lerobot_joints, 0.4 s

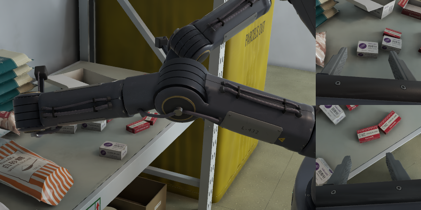R joints -35 53 13 79 -62 69 -78, 531 64 88, 47 -26 -84, -48 -88 1, 62. L joints 17 67 4 35 45 72 80, 731 192 77, 34 -85 -41, -93 -38 0, 75. Torso joints 124. Camera 38 1147 584, 38 -84 -38, -91 -42 4
{"right_j1.pos": -35.4, "right_j2.pos": 53.3, "right_j3.pos": 13.0, "right_j4.pos": 79.2, "right_j5.pos": -62.1, "right_j6.pos": 69.1, "right_j7.pos": -78.1, "right_grip.pos": 56, "left_j1.pos": 16.7, "left_j2.pos": 66.7, "left_j3.pos": 4.0, "left_j4.pos": 35.3, "left_j5.pos": 45.5, "left_j6.pos": 72.2, "left_j7.pos": 79.8, "left_grip.pos": 68, "t1.pos": 123.8}

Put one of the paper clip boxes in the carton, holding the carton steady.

{"right_j1.pos": -38.9, "right_j2.pos": 59.1, "right_j3.pos": 14.8, "right_j4.pos": 73.5, "right_j5.pos": -67.9, "right_j6.pos": 62.9, "right_j7.pos": -88.1, "right_grip.pos": 56, "left_j1.pos": 16.7, "left_j2.pos": 66.7, "left_j3.pos": 4.0, "left_j4.pos": 35.3, "left_j5.pos": 45.5, "left_j6.pos": 72.2, "left_j7.pos": 79.8, "left_grip.pos": 68, "t1.pos": 123.8}
